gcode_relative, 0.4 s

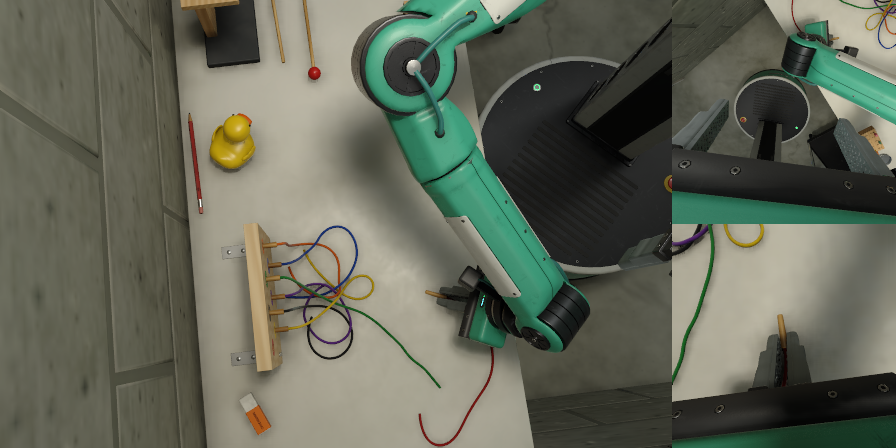R 572 -128 15, 18 -47 -86, -93 -36 0, 7. L 501 -2 424, 0 0 -100, 0 -100 0, 110. Camera 713 -233 964, -13 -11 -99, -62 79 -1

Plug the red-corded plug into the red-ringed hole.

T1 G91 G1 X0.9 Y-0.6 Z12.9 A0.0 B0.0 C0.0 S0.3
T2 G91 G1 X0.2 Y0.3 Z-0.1
